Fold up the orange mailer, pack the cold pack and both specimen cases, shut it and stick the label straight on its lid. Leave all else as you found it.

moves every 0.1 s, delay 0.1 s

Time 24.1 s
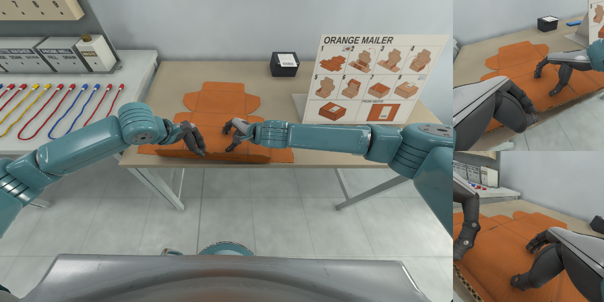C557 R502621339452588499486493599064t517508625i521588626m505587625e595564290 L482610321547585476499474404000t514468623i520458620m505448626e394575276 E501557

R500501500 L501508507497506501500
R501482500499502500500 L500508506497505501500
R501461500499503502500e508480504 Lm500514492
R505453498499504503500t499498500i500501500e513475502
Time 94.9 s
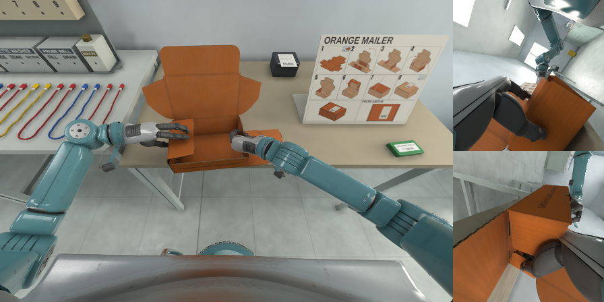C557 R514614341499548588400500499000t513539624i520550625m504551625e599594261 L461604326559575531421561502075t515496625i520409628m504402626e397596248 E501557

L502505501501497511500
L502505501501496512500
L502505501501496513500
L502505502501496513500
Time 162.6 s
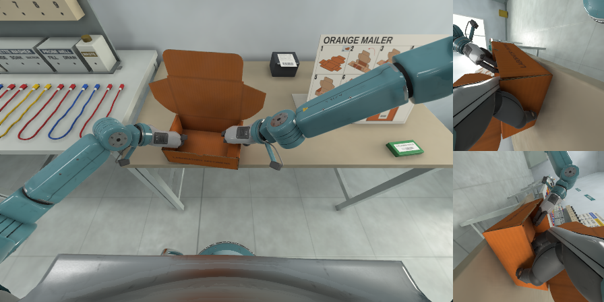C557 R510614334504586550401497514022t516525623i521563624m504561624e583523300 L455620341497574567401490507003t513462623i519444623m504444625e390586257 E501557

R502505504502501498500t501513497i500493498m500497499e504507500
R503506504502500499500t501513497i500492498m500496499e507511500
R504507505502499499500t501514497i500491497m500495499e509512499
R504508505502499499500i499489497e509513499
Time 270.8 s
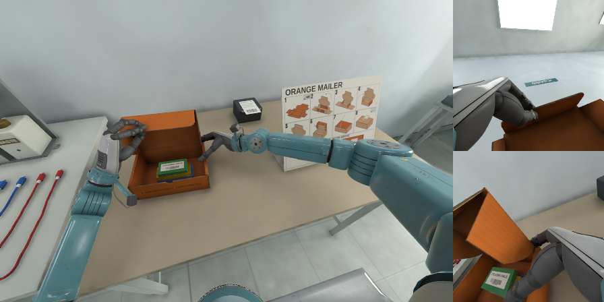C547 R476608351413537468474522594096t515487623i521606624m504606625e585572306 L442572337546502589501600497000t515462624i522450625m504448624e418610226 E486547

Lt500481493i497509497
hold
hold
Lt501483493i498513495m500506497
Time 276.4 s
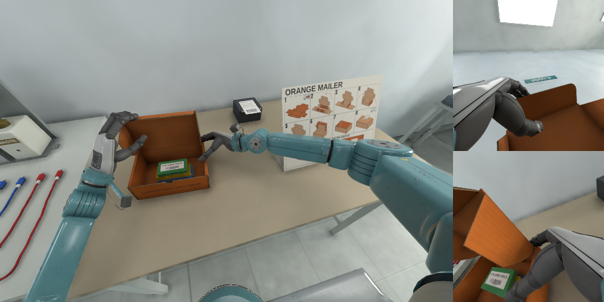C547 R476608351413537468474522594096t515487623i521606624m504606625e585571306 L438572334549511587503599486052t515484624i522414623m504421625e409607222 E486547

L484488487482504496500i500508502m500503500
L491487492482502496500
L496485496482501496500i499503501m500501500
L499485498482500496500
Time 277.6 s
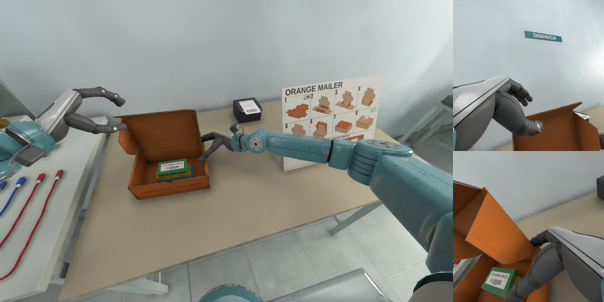C547 R476608351413537468474522594096t515487623i521606624m504606625e585571306 L437556334563557553517556419046t515484624i521423625m504423625e371553229 E486547

L509487512483503494500e502467522
L512493514482501497500
L517499516482500501500
L520504518482500503500
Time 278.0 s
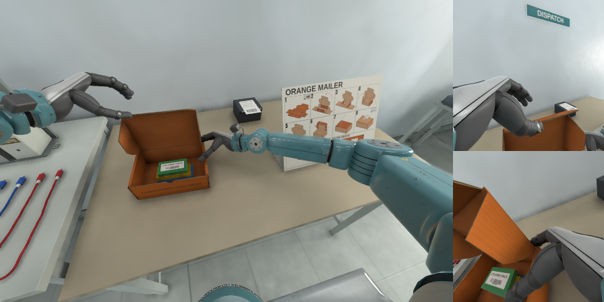C547 R476608351413537468474522594096t515487623i521606624m504606625e585571306 L442554339566566535517532407046t515484624i521423625m504423625e373541240 E486547

L521506518482499504500
L521507518482499505500
L521507518482499505500
L520507518482499505500
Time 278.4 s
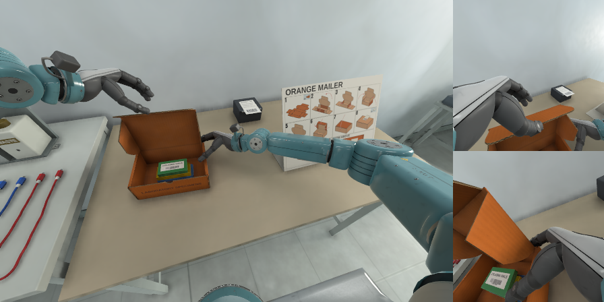C547 R476608351413537468474522594096t515487623i521606624m504606625e585571306 L451557346561577516516507402046t515484624i521423625m504423625e382536256 E486547

L520507519482499505500
L521507519482499504500
L520508517484499504500
L512505511490499503500
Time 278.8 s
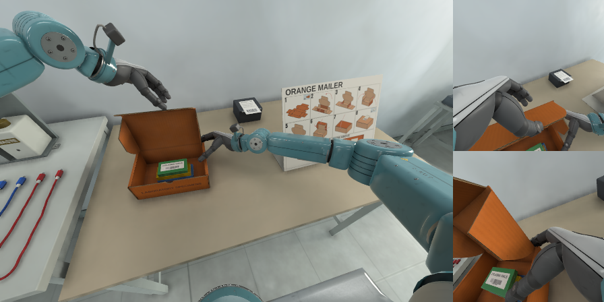C547 R476608351413537468474522594096t515487623i521606624m504606625e585571306 L460560353556582495518482403047t515485624i521423625m504423625e397531271 E486547

L504502504
Lt501498500
hold
hold
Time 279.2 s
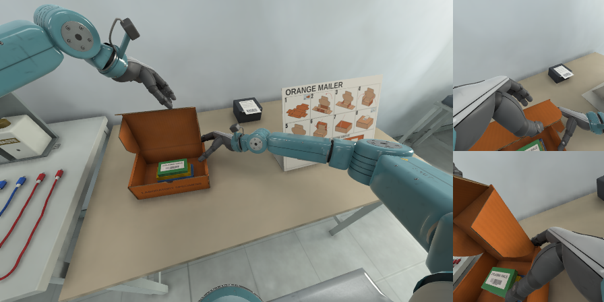C547 R476608351413537468474522594096t515487623i521606624m504606625e585571306 L461561354556583492518479404047t515485624i521423625m504423625e399531273 E486547

Lt500497500
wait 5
Lt500497500
hold
hold
hold
Lt500498500
hold
hold
Lt500499500
hold
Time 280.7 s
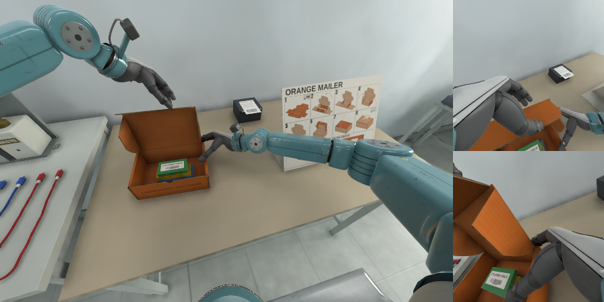C547 R476608351413537468474522594096t515487623i521606624m504606625e585571306 L461561354556583493518479404046t515484624i521423625m504423625e399531273 E486547

hold
hold
hold
hold
hold
hold
Lt500499500
hold
hold
hold
hold
hold
Lt500500499
hold
hold
hold
Lt500499500
hold
Lt500499501
hold
hold
hold
Lt500498500
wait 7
Lt500498499
hold
hold
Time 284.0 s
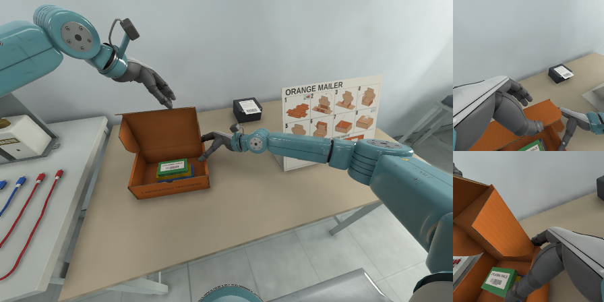C547 R476608351413537468474522594096t515487623i521606624m504606625e585571306 L461561354556583493518479404046t515484624i521423625m504423625e399531273 E486547

Lt500498500
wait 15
Lt500499501
hold
hold
hold
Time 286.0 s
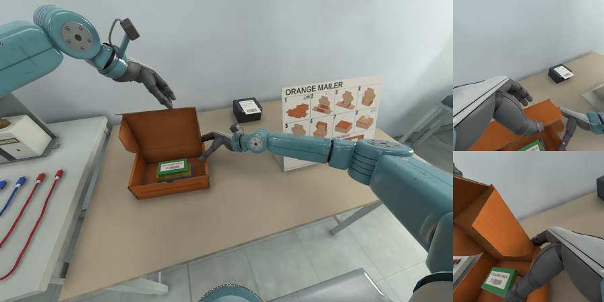C547 R476608351413537468474522594096t515487623i521606624m504606625e585571306 L460561354556583493518479404046t515484625i521423625m504423625e399531273 E486547

hold
Lt500498499
hold
hold
hold
hold
hold
Lt500499500
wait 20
Lt500499500
hold
hold
Lt500500499
hold
hold
Lt500499500
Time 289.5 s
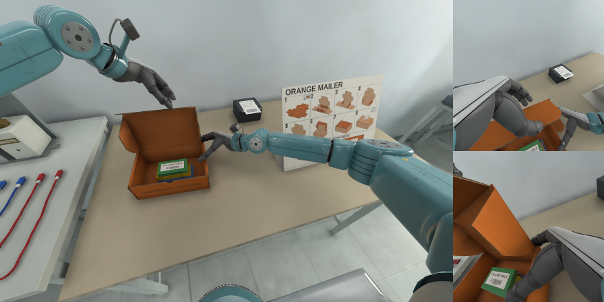C547 R476608351413537468474522594096t515487623i521606624m504606625e585571306 L461561354556583493518479404046t515484624i521423625m504423625e399531273 E486547

hold
L500496501t500499501
L500490503
L501488508t499499501
L500490513t499500500e513491508
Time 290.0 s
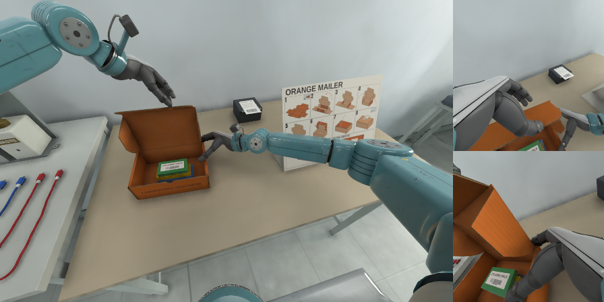C547 R476608351413537468474522594096t515487623i521606624m504606625e585571306 L461558355556583493518479404045t515483624i521423625m504423625e401529274 E486547

L500496517t500501500
L501505517
L502513512
L502516505
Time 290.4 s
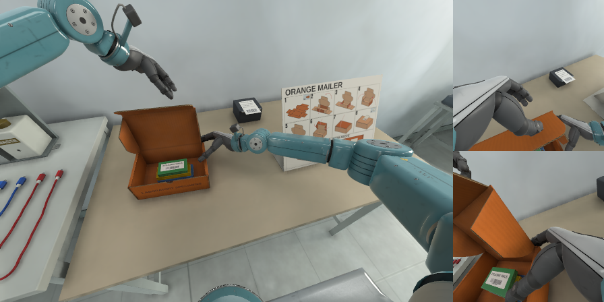C547 R476608351413537468474522594096t515487623i521606624m504606625e585571306 L461558361556583492518479404046t515484625i521423625m504423625e406529277 E486547

L502512500
hold
hold
hold
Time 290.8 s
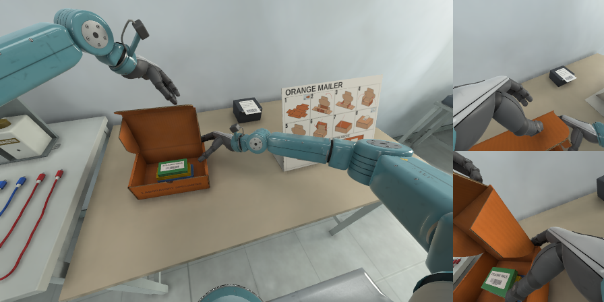C547 R476608351413537468474522594096t515487623i521606624m504606625e585571306 L462562362556583493518479404046t515484625i521423625m504423625e406531277 E486547

hold
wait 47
R500501497499504500500 L501505494495500499500t500504500i500496500m500496500
R500501495499507500500 L502510487490500498500t500509500i500490500m500490500
R500499497500506500500 L504512479492500499500t500514500i500486500m500485500
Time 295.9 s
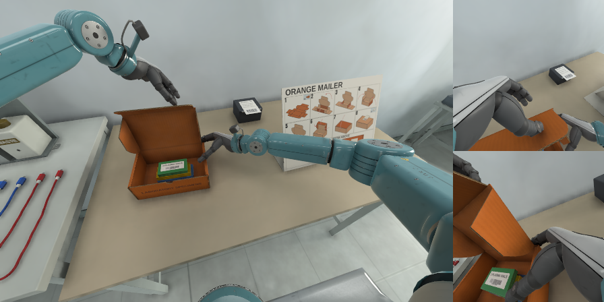C547 R476608350411537472479523595096t515487623i521606624m504606625e586573305 L462564359557581487518472406054t515488625i521419625m504419625e406532277 E486547

L505511473t500512500
L505513469501500500500t500510499
L506516468503501500500e475502482
L506518469506501501500t500504499e477502482
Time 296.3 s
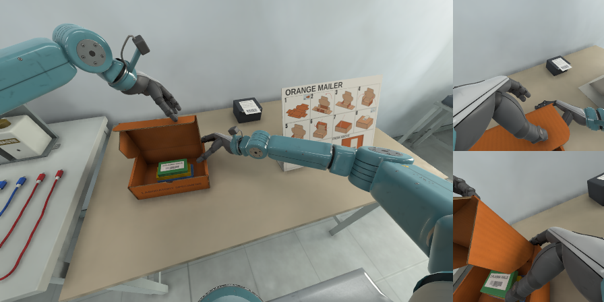C547 R476608350411537474482522596096t515487623i521606624m504606625e586575304 L464570346557581487518472406077t516500624i521408625m504408625e397533271 E486547

L505518473508500502500e480507484
L504517483507500501500t499501500e487508489
L502515494
L500513501t499498500m499503500
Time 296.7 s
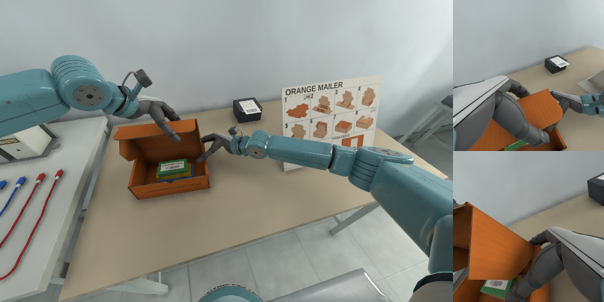C547 R476608350411537474482522596096t515487623i521606624m504606625e586575304 L466576339555583495519482403082t516503624i521408625m505405625e391536267 E486547

L499516504498500500500t499497501m499504501
L499519506493500499500t499494501i499503501m499503501
L499520507489500498500t500488502i499508501m499505501
L499515505490500499500t501478501i499514500m499510500
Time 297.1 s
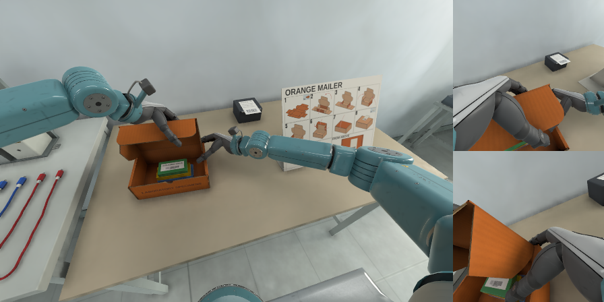C547 R476608350411537474482522596096t515487623i521606624m504606625e586575304 L465582342557582490518476405087t515505624i522405625m505401625e393539269 E486547

L500510501t502465500i499523500m499516500
Lt503454495i498531498m499521499
Lt504469497i498523499m499512500
L500504499t505480496i498521497m500512499
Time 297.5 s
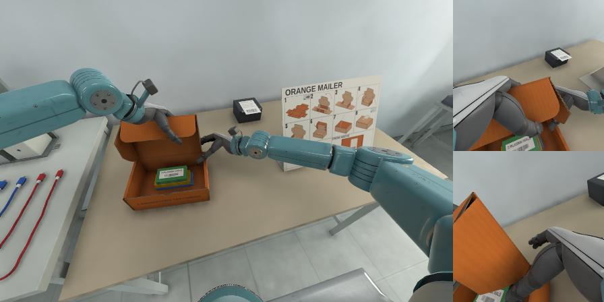C547 R476608350411537474482522596096t514487622i521606624m504606625e586575304 L465584342556582487518473405050t513482624i522418626m504416625e394539269 E486547

Rt501501501 Lt504491499i499513499m500505500
Lt503497499i499507499m500501500
Rt502503501 Lt502500500i499504500m500499500
Lt502501500i499503500m500498500
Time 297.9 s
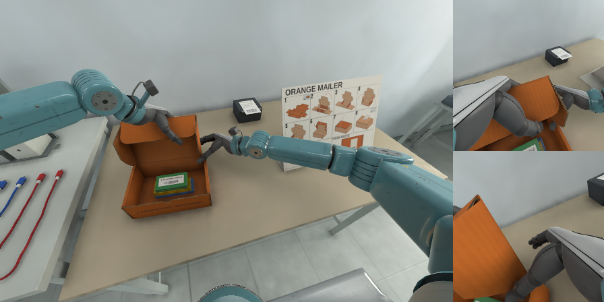C547 R476608350411537474482522596096t514485622i521606624m504606625e586575304 L465584342556582487519472406053t515485624i521419625m504417625e394539269 E486547

Rt502504502 Lt501501500i499502500
Lt501501500
Rt502503501 Lt500501500i500502500m500499500
Li500502500
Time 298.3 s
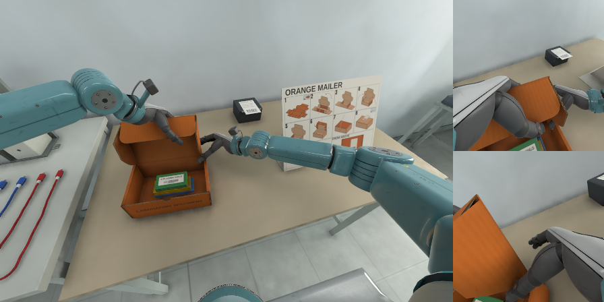C547 R476608350411537474482522596096t514488623i521606624m504606625e586575304 L465584342556581486519471406057t516489624i521418626m504415625e394539270 E486547

Rt503502501 Lt500501500i500501500
Rt503501501
Lm500499500
hold
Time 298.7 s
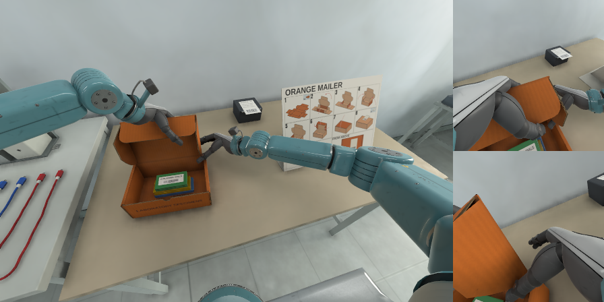C547 R476608350411537474482522596096t515489623i521606624m504606625e586575304 L465584342556581486519471406060t516491624i521417626m504415625e394539270 E486547

Rt503501500
R500499498500497499500 Lt499500501
R504499494501491496500t503500500e503477511
R509499493502487493500e504469513 L500502498502501500500t499499500
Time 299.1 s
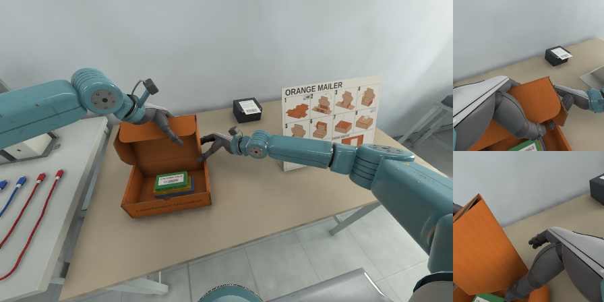C547 R476608348413539469476522595096t517490623i521606624m504606625e586570306 L465583342556581486519471406062t516492625i521417626m504414625e394539270 E486547

R511498493502486492500t499499500e504477508 L501503492508500501500
R509498491502485492500t498499500e502491503 L502503486514500502500i500501500
R506499487503484492500t498499500 L503504483516500503500
R505501485504484493500 L503505484516500503500
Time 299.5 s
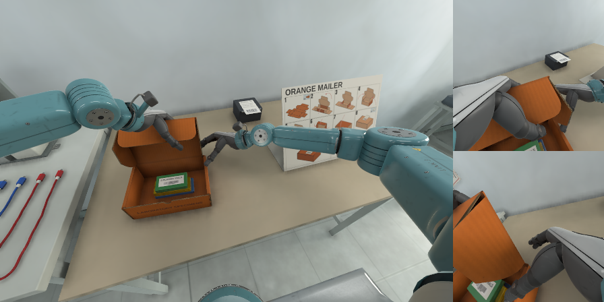C547 R481608344427550454459522588096t516488623i521606624m504606625e587564308 L466584337553585501519489402061t516492624i521418626m504414625e389540265 E486547

R503501483504484493500 L503506484517501502500
R502502485503487494500 L503507484517501502500
R500501492501493497500 L503508485517500502500e492518488
L503509486517500502500
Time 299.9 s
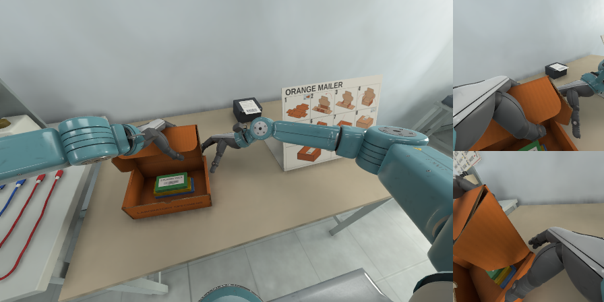C547 R482609338440557444446522581096t515488623i521606624m504606625e587564309 L467586331550584522518514403062t516492624i521418626m504414625e384546259 E486547

L503510486516500502500
L502510488514500502500
L501507494508500501500
L501504499
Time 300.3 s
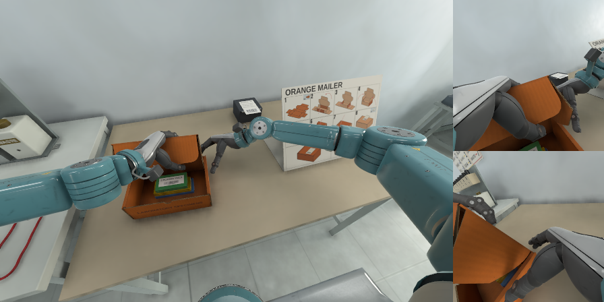C547 R482609338440557444445522581096t515488623i521606624m504606625e586565309 L468588327547580537517533407062t516492624i521418626m504414625e383554256 E486547

hold
hold
R501500498 L501507496507500501500
R503500497 L501511490515500502500
R503500497500499500500 L502514487518500502500e500529486
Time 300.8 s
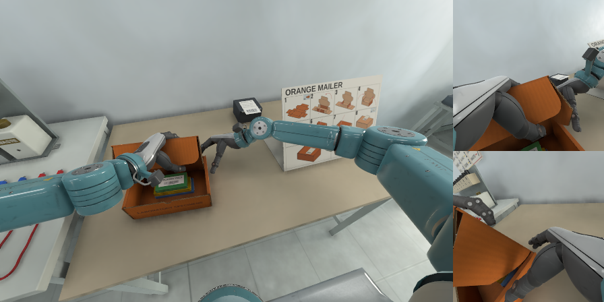C547 R483609337440557444445522581096t515488623i521606624m504606625e587564308 L468589326546578543517540410062t516492624i521418626m504414625e383559253 E486547

R502501497 L502514489518500502500
L501515490518500503500
L501514491517500503500
R501500500 L501510495511500501500
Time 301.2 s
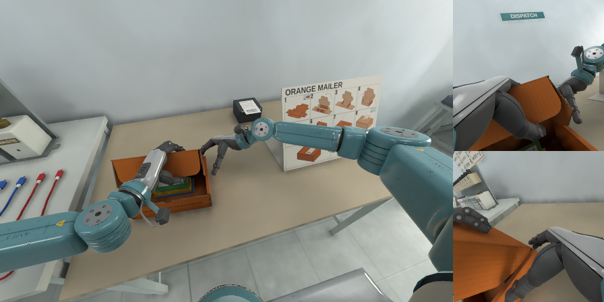C547 R483609336441557443445522580096t515488623i521606624m504606625e588564308 L469594321542566562514563423062t516492624i521418626m504414625e384571247 E486547

L500505499
hold
hold
L498496505494500499500t500499500
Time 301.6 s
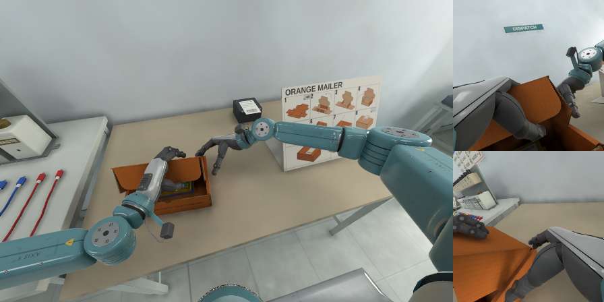C547 R484609336441557443445522580096t515488623i521606624m504606625e588564308 L469595320542562566514567427062t516492624i521418626m504414625e384572246 E486547

L498490509488500498500t501500500
L498487510485500497500t500501500i500499500m500499500
L498487509485500497500t500502500i500498500m500498500e497473513
L498488509486500497500t499502500i500497500m500497500e498473513
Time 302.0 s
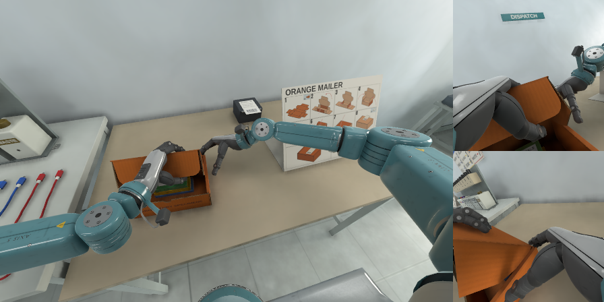C547 R484609336441557443445522580096t515488623i521606624m504606625e588564308 L468592323544572554516553417064t516494624i521417626m504414625e383563251 E486547

L499489508487500497500t500502500i500497500m500496500
L499490504490500498500t499507500i500489500m500492500
L500490500494500499500t499514500i500482499m500487500
L501491495497500500500t499518497i500479496m500485500
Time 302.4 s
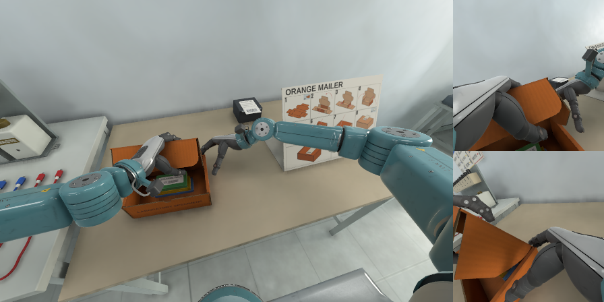C547 R484608336441557443445522580096t515488623i521606624m504606625e588564308 L468587325547578541518537409079t515501624i521407626m504406625e382555254 E486547

L502490492t500515495i500484495
L502488490498500500500
L502484488496500499500t501504498i500501501
L502479488494500498500t500497502i500505503
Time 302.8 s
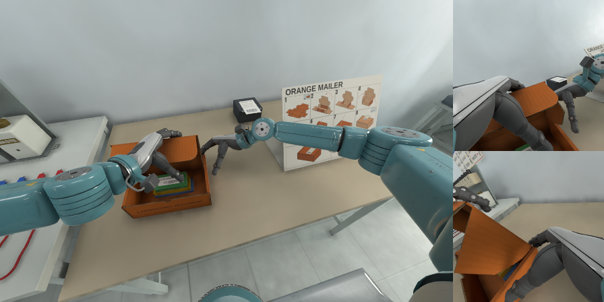C547 R484609336441557443445522580096t515488623i521606624m504606625e588564308 L469582321547579538518534408096t515519620i521388621m504394625e381551254 E486547

L502476488492500498500t501494503i500506503e498475502
L502474489489500498500t500494502
L502474492486500498500t500497501
L501481501485501498500
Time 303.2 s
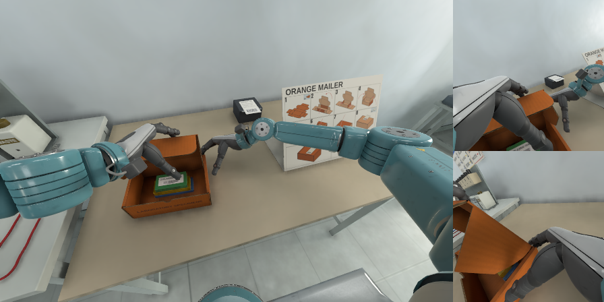C547 R484608336441557443445522580096t515488623i521606624m504606625e588564308 L470572315550582527519521404096t516513623i521394624m504393625e381540255 E486547

L499489510484501498500
L497493515484500497500
L497494515484500497500
L498494515484500497500
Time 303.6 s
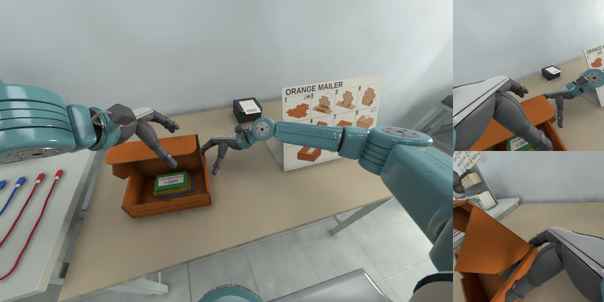C547 R484608336441557443445522580096t515488623i521606624m504606625e588564308 L469567319553585507519497402096t516513623i521394624m504393625e384534258 E486547

L498494514485500497500e511489511
L499497508491500499500
L500499502497500500500
hold
